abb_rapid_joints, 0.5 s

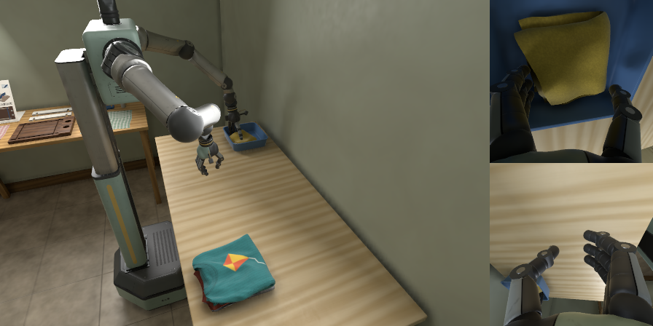R joints 54 66 -89 130 -61 -32 -37, 337 -236 154, 10 14 -98, -99 1 -11, 39, tips 0 -29 145, 23 27 147, 0 27 147, -23 28 147. L joints 73 28 -118 63 -38 8 -138, 606 193 52, 10 -24 -96, 0 -97 25, 125, tips 0 73 145, 23 -71 147, 0 -71 147, -23 -71 147. Torso joints 921. Base. Camera 128 -1261 897, 28 77 -57, 94 -34 0
T_ROB_R: MoveAbsJ [54.4,65.8,-89.3,129.6,-61.2,-31.8,-37.4], vmax, fine, tool0;
T_ROB_R: g_MoveTo 38.6;
T_ROB_R: Set_thumb [0.0,-29.0,145.2];
T_ROB_R: Set_index [23.0,27.4,146.9];
T_ROB_R: Set_middle [0.0,27.3,146.9];
T_ROB_R: Set_ring [-23.0,28.1,147.0];
T_ROB_L: MoveAbsJ [72.8,27.9,-117.6,63.3,-37.7,8.1,-138.4], vmax, fine, tool0;
T_ROB_L: g_MoveTo 125.5;
T_ROB_L: Set_thumb [0.0,72.5,144.9];
T_ROB_L: Set_index [23.0,-70.8,146.7];
T_ROB_L: Set_middle [0.0,-70.7,146.6];
T_ROB_L: Set_ring [-23.0,-71.3,146.7];
Set_torso [920.6];
Set_base [0.0,0.0,0.0];

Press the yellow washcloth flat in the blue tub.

T_ROB_R: g_MoveTo 39.0;
T_ROB_R: Set_thumb [0.0,-29.2,145.2];
T_ROB_R: Set_index [23.0,27.6,146.9];
T_ROB_R: Set_middle [0.0,26.8,146.8];
T_ROB_R: Set_ring [-23.0,27.5,146.9];
T_ROB_L: MoveAbsJ [77.0,28.9,-117.3,66.9,-42.3,7.7,-136.7], vmax, fine, tool0;
T_ROB_L: g_MoveTo 124.8;
T_ROB_L: Set_thumb [0.0,72.4,145.0];
T_ROB_L: Set_index [23.0,-70.3,146.8];
T_ROB_L: Set_middle [0.0,-70.3,146.6];
T_ROB_L: Set_ring [-23.0,-71.1,146.7];
Set_base [0.0,-0.1,0.0];
